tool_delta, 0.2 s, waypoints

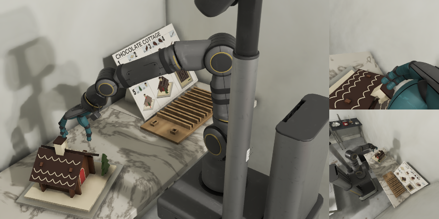R -282 704 983, -5 100 -3, -96 -4 26, 65, tips 12 0 104, 18 78 105, 3 78 105. Base. Camera 946, -2 53 85, 100 3 0

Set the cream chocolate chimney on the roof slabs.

done
